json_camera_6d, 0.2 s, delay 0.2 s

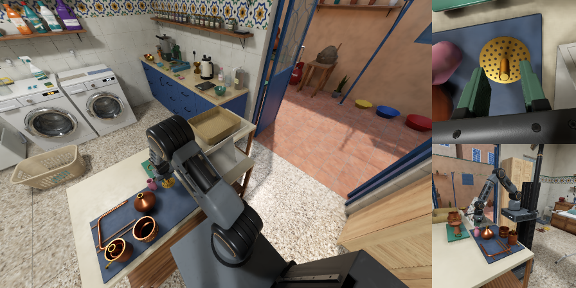R -286 188 824, -11 59 80, 75 -48 46, 38. Base. Camera 1613, 0 -70 -72
{"arm": {"position": [-0.286, 0.188, 0.824], "rotation": [-0.657, -0.643, 0.393, 0.746, -0.482, 0.459], "gripper": 0.038}, "base": [0.000, 0.000, 0.000]}

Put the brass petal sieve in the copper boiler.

{"arm": {"position": [-0.286, 0.211, 0.848], "rotation": [-0.657, -0.644, 0.391, 0.746, -0.482, 0.459], "gripper": 0.038}, "base": [0.000, 0.000, 0.000]}
